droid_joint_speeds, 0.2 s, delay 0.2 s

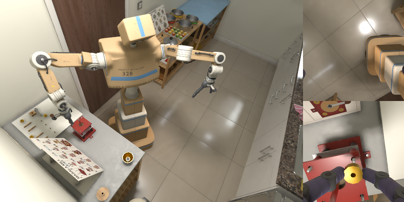R joints -18 118 -28 120 -37 3 -82, 210 -523 182, 0 1 -100, -94 -34 0, 19, tips 0 -18 145, 0 17 146. L joints 126 -13 104 91 84 34 -76, 385 414 403, 0 0 -100, 0 -100 0, 126, tips 0 75 146, 0 -74 147. Torso joints 642. Base. Camera 955 -293 1305, -54 29 -79, 34 93 10

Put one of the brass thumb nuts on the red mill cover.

[-0.07, -0.05, 0.05, -0.05, 0.00, -0.03, -0.02, 0.96, 0.000, 0.000, 0.000, 0.000, 0.000, 0.000, 0.00, 0.00, 0.00, 0.00, 0.00, 0.00, 0.00, 0.00, 0.000, 0.000, 0.000, 0.000, 0.000, 0.000, 0.000, 0.000, 0.000, 0.00]
